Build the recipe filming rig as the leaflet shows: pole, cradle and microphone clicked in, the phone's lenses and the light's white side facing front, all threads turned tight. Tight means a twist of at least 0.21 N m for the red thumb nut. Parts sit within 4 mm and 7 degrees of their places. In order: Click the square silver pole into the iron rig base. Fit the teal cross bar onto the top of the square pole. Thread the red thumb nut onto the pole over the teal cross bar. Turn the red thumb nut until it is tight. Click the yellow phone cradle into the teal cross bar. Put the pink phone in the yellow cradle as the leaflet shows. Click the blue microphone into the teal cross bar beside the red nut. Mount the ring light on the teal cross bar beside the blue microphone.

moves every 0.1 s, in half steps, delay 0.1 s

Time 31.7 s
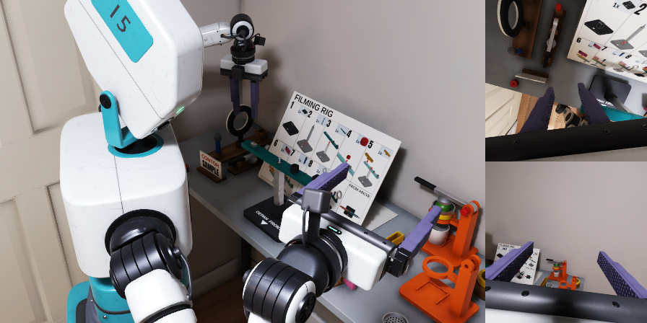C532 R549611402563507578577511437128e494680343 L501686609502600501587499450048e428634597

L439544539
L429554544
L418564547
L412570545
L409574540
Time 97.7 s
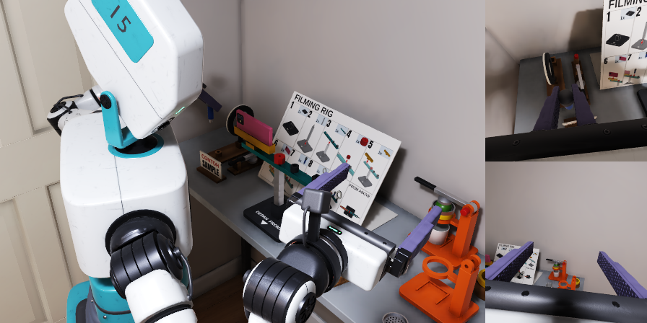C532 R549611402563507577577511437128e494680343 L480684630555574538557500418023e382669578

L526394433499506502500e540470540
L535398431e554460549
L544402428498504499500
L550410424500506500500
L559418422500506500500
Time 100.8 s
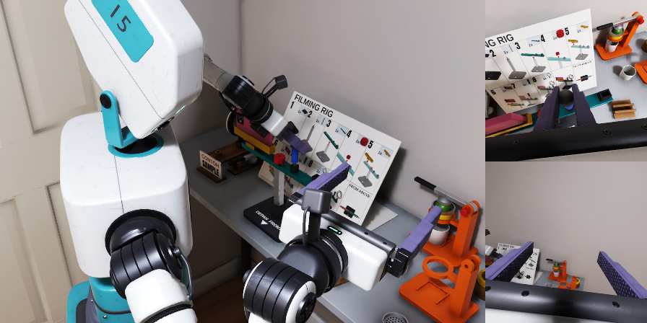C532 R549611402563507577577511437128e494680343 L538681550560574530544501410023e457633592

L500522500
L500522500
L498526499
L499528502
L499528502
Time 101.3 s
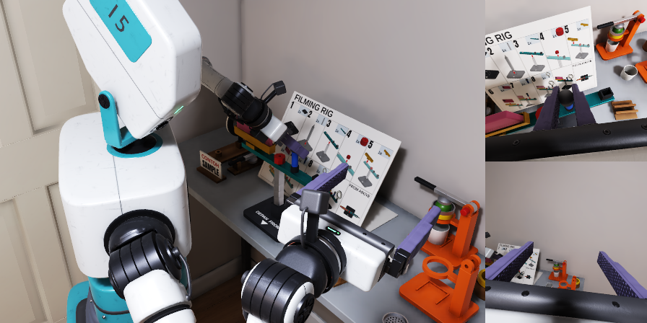C532 R548611401563507577577511437128e494680343 L538684550561573531545500411023e457635592

hold
hold
L499534502
L499538502
hold
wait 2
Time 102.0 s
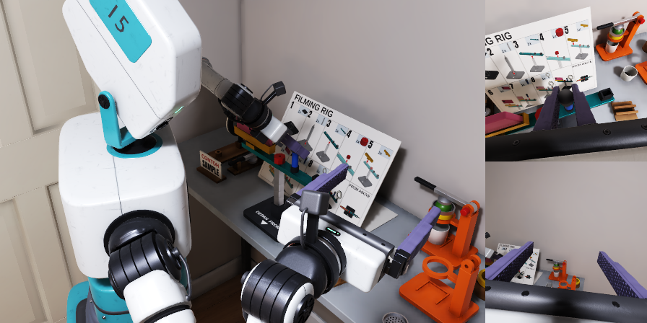C532 R548611401563507577577511437128e494680343 L538684550562572531545500411023e457635593

hold
L497522501499500504500
L497508501
L498500499499500502500
L498496499
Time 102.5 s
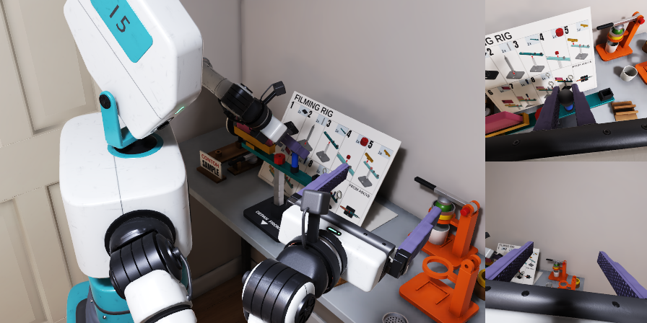C532 R549611402563507577577511437128e494680343 L538684550561573531545500411023e457635593

L500494500
hold
hold
L500500500500500500500
hold
hold
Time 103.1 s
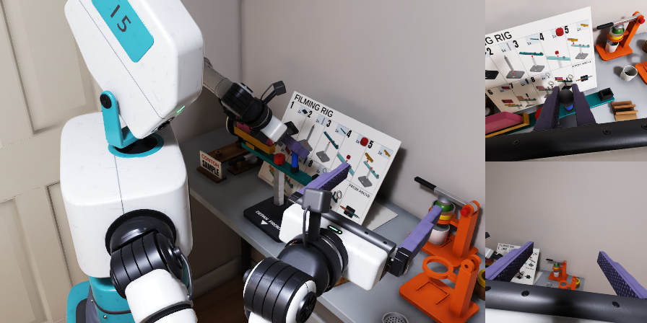C532 R549611402563507577577511437128e494680343 L538684550561573531545500411023e457635593

hold
L498500499500500500522
hold
hold
hold
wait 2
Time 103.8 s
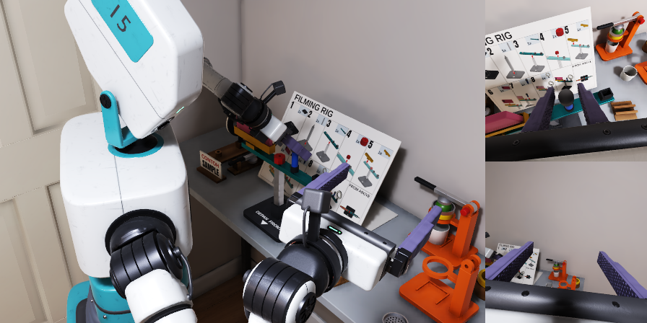C532 R549611402563507577577511437128e494680343 L538684550561573531545500411045e457635593

L497494497
L488480492
L477466486
L466458483
L461452485
L462450500499500502500
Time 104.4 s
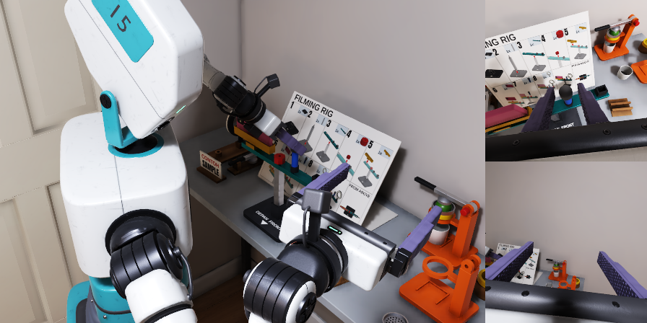C532 R549611402563507577577511437128e494680343 L533677547562573531545500411045e456632592

L467448525499498504500
L466446558498496506500
L464448585498496508493
L464458606495496509500
L466472617495496509500
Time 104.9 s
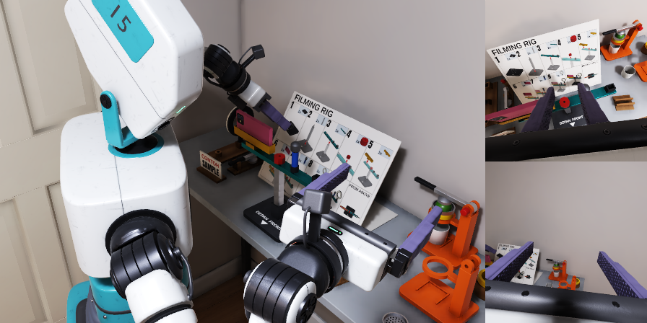C532 R549611402563507578577511437128e494680343 L524663557558575531546500411045e442631596

L469488622497494510500
L471500623497494510500
L471510621494494511500
L471518621494492511500
L471524621494492511500
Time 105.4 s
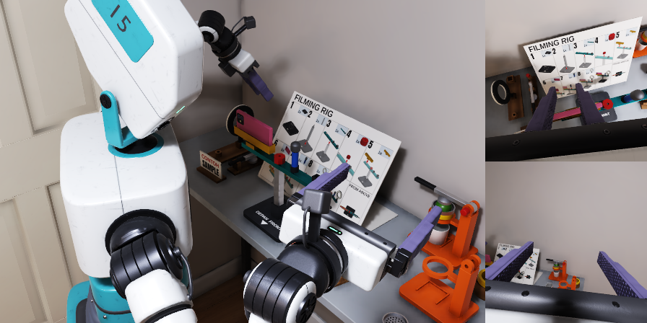C532 R549611402563507578577511437128e494680343 L514660594548583528551499414038e419642598

L470530619494494513500
L471536617494494513500
L469540616494494513500
L469544614494494513500
L470550612494494513500
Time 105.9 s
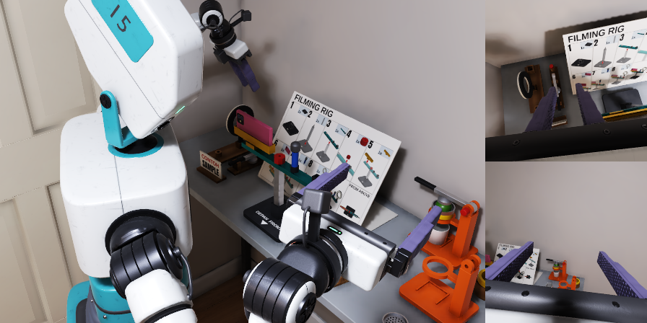C532 R549611402563507578577511437128e494680343 L506669626537590524555499417038e416644597

L469554610494494513500
L468558605496494511500
L470564598497494510500
Re502500501 L475566584498496508500e527492502
L485564565498498506500
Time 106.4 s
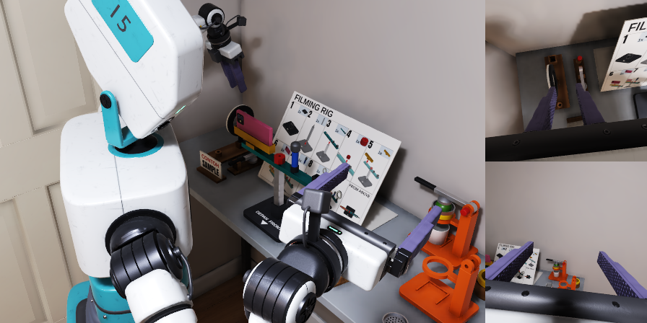C532 R549611402563507577577511437128e494680343 L497683652527594519559499419038e421644598

L496556545501498503500
L505548523
L508532509
L506514502
L504502501500500500500
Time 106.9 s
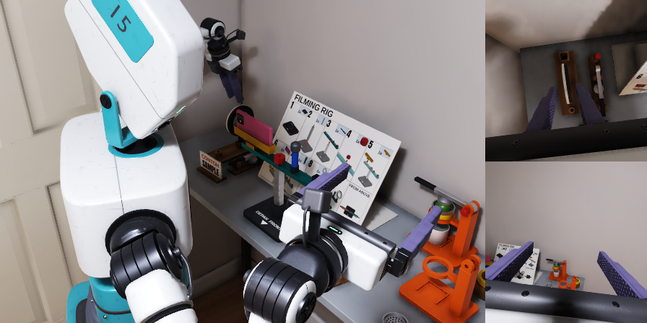C532 R549611402563507577577511437128e494680343 L496697662524595518560500420038e426644598

hold
hold
L504512501
L508526502
L513540506
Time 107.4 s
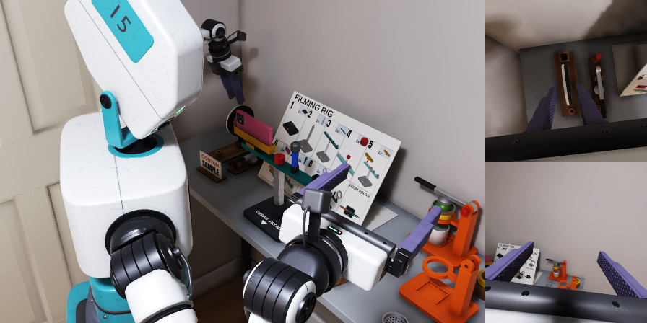C532 R549611402563507577577511437128e494680343 L497700663524595518560500420038e427644598

L513550511
L513552511
L512546508
L510534508
L506526506503500499500
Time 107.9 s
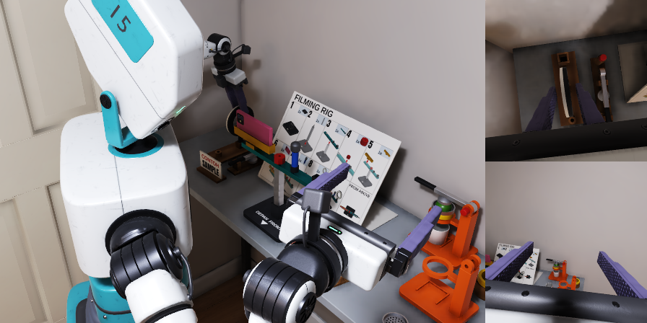C532 R549611402563507577577511437128e494680343 L500711665524595518560500420038e431646599

L503514503
hold
hold
L500500500500500500462
hold
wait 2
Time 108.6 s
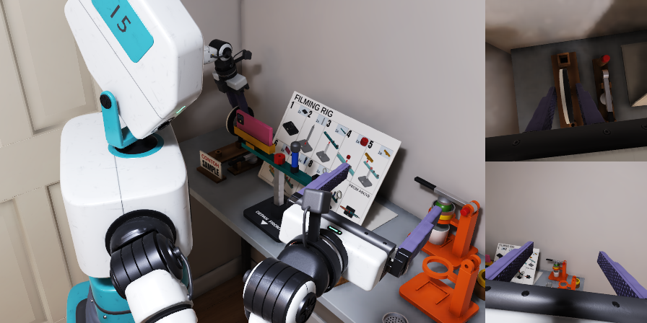C532 R549611402563507577577511437128e494680343 L501715666525595519560500420038e432647599

hold
hold
hold
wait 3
L500482500
L501464498
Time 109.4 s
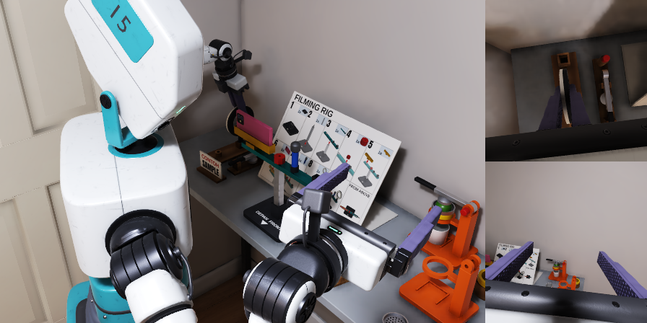C532 R549611402563507577577511437128e494680343 L501714666524595519560501420013e432647599

L502446494
L506436487
L517430466
L532430441
L542436417
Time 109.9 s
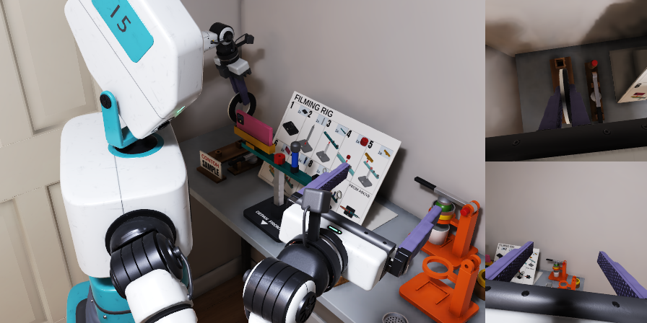C532 R549611402563507577577511437128e494680343 L505696658525595520560501420013e430643598

L549444402
L553452395
L556456392e521478499
L556458392
L555456394
